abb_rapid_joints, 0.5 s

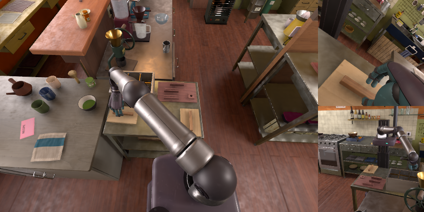R joints -42 84 -17 36 -139 -93 31, 467 390 50, -1 0 -100, -100 9 1, 30, tips 15 24 124, 23 69 126, 6 69 125, -10 40 66, -22 39 60. Torso joints 836. Camera 12 157 849, 53 0 -85, 1 -100 0
MoveAbsJ [-42.2,84.5,-17.0,36.1,-139.5,-92.5,31.2], vmax, fine, tool0;
g_MoveTo 29.6;
Set_thumb [15.0,24.4,124.3];
Set_index [23.4,68.9,125.6];
Set_middle [6.1,69.2,125.4];
Set_ring [-9.9,40.0,66.0];
Set_little [-21.6,39.1,59.7];
Set_torso [836.2];

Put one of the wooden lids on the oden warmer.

MoveAbsJ [-41.9,87.4,-17.1,33.8,-139.0,-91.7,31.1], vmax, fine, tool0;
g_MoveTo 30.1;
Set_thumb [15.1,24.7,124.3];
Set_index [23.4,69.0,125.5];
Set_middle [6.1,69.3,125.3];
Set_little [-21.4,39.1,59.8];
